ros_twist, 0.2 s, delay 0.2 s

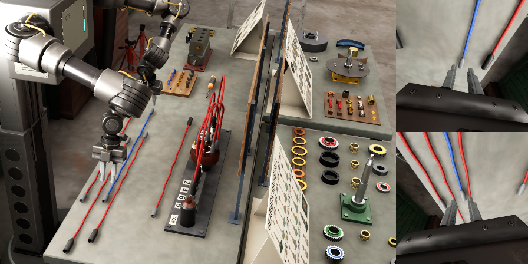R 318 -235 76, 0 -27 -96, 100 -2 0, 26. L 321 329 77, 1 28 -96, -100 1 -1, 26. Base. Camera 810 -1589 1219, -11 83 -55, 98 18 7

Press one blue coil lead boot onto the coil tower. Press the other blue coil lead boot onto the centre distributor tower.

right_twist: {linear: {x: -0.006, y: -0.014, z: -0.052}, angular: {x: 0.00, y: 0.00, z: 0.00}}
right_gripper: {position: 0.026}
left_twist: {linear: {x: -0.003, y: 0.013, z: -0.056}, angular: {x: 0.00, y: 0.00, z: 0.00}}
left_gripper: {position: 0.026}
cmd_vel: {linear: {x: 0.000, y: 0.000}, angular: {z: 0.00}}
